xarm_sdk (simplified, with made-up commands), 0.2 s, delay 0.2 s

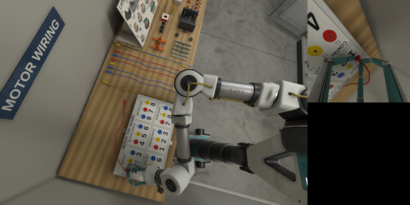R 583 111 64, 62 9 -78, 77 11 63, 20, tips 0 -20 200, 6 12 197, -8 13 197. Base. Camera 565 -60 847, -10 -25 -96, -99 -7 12
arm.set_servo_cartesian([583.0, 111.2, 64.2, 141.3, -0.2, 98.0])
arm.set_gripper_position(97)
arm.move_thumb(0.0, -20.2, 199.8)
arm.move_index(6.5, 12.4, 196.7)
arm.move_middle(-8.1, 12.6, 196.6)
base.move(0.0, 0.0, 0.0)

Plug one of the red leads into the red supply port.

arm.set_servo_cartesian([591.5, 113.4, 71.2, 142.7, 0.0, 97.9])
arm.set_gripper_position(0)
arm.move_thumb(0.0, -20.4, 199.8)
arm.move_index(-4.7, 2.3, 193.0)
arm.move_middle(3.8, 3.2, 193.4)
base.move(-0.3, 0.1, 0.0)
